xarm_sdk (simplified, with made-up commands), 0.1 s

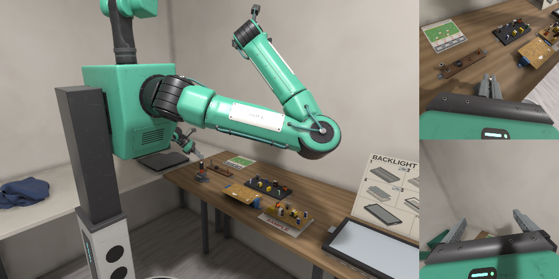R 475 -219 746, 83 55 -7, 55 -84 0, 110. L 530 182 148, 51 -50 -70, -70 -71 -1, 4. Base. Camera -336 -841 690, 64 70 -31, 73 -68 -3
right.set_servo_cartesian([474.7, -218.6, 745.9, -177.3, -85.9, 30.6])
right.set_gripper_position(850)
left.set_servo_cartesian([529.6, 181.6, 147.9, -179.6, -45.7, -45.1])
left.set_gripper_position(30)
base.move(0.0, 0.0, 0.0)

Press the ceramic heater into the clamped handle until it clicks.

right.set_servo_cartesian([475.5, -218.6, 745.6, -177.6, -85.9, 30.9])
left.set_servo_cartesian([529.1, 182.0, 137.4, -179.8, -45.3, -44.9])
left.set_gripper_position(1)
base.move(0.0, 0.1, 0.0)
